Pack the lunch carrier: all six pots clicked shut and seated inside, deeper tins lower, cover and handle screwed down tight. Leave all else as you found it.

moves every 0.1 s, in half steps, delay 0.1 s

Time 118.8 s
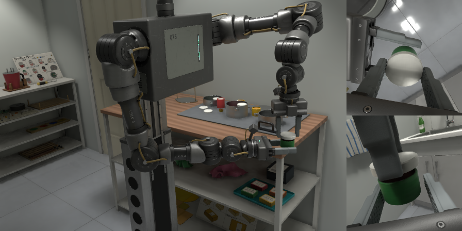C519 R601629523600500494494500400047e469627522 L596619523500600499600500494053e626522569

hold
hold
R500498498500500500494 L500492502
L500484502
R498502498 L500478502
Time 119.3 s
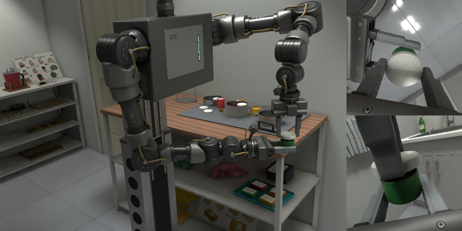C519 R601628523600500494494500400045e469627522 L596618523500600499600500494053e626522569

L498476502
L498474500
L498472500
L500482498
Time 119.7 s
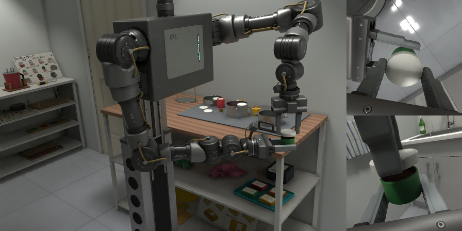C519 R601629523600500494494500400045e469627522 L596614523500600500600500494053e626519570

R500498502 L500496500
hold
hold
hold
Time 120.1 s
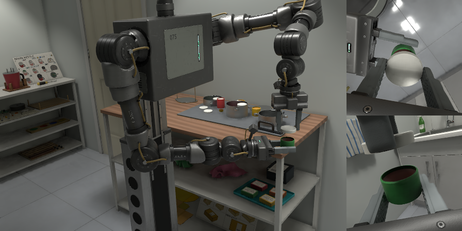C519 R601629523600500494494500400045e469627522 L596613523500600500600500494053e625518570

L500482504
L503466512e502468516
L514470543
L527490579
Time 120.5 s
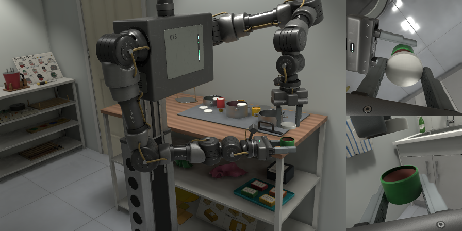C519 R601629523600500494494500400045e469627522 L597608527500600500600500494053e627514574

L536506608
L541514620
L544516627500498500500e529510625
L541516624
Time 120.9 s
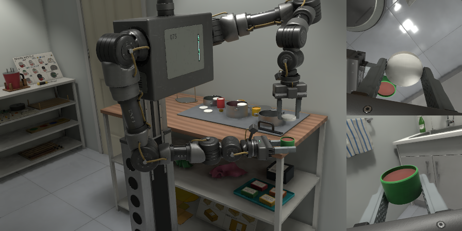C519 R601629523600500494494500400045e469627522 L606611551500600499600500494053e634516597

L541514624
L540514626
L542516626502498500500
L542516626e476522650
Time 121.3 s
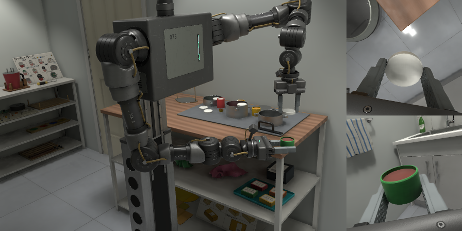C519 R601629523600500494494500400045e469627522 L614614577500600499600500495053e635521628

L543516624e462524647
L541514624e448530646
L538516626e436534643
L534516628
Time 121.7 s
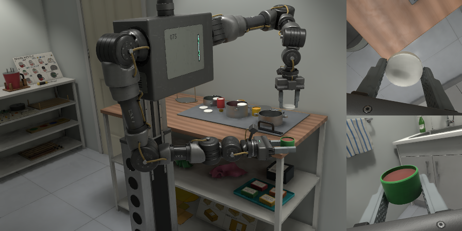C519 R601629523600500494494500400045e469627522 L623617603500600500600500495053e624527659

L520516630500498500500
L504516629
L480514627e396544607
L460514625e387522596
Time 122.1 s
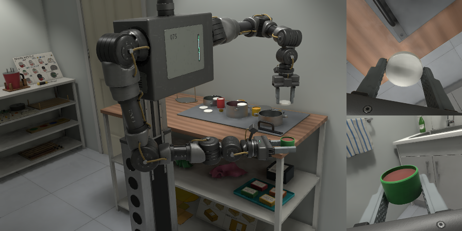C519 R601629523600500494494500400045e469627522 L625620626499600499600501496053e610535679

L448510624502498498500e382492585
L445510621e383466573
L441510619e384440558
Re500504500 L441510621e387432546
